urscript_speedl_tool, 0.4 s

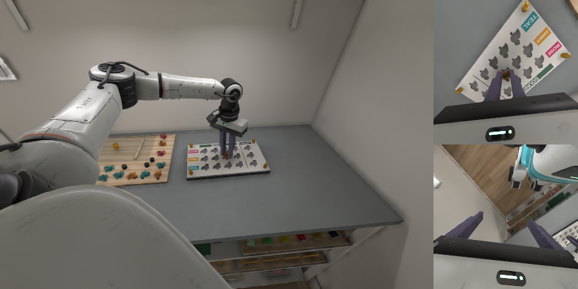R 321 103 -81, 0 100 0, -73 0 68, 128. L 40 443 490, 0 100 0, -84 0 55, 23. Base. Head 43 39. Camera 486, 0 63 78, 100 0 0

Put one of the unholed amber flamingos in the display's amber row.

speedl(in_tool([0.000, 0.000, 0.000, 0.00, 0.00, 0.00]), a=5) # right
rq_move(0) # right
speedl(in_tool([0.001, 0.000, 0.025, 0.00, 0.00, 0.00]), a=5) # left
rq_move(255) # left
set_base([0.000, 0.000, 0.000])
set_head([0.00, 0.00])
